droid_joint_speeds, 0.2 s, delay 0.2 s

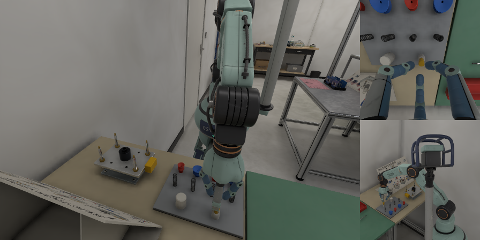R joints -22 38 80 -4 54 -52, 535 215 88, 1 0 -100, 26 97 0, 27, tips 0 -22 147, 18 11 146, -19 11 146. Torso joints 278. Base. Camera 839 289 469, -74 -47 -48, -55 84 2

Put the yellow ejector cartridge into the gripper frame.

[-0.01, 0.10, 0.00, -0.01, -0.10, 0.02, 0.81, 0.000, 0.000, 0.000, 0.000, 0.000, 0.000, 0.000, 0.000, 0.000, 0.000, 0.000, 0.000, 0.00]
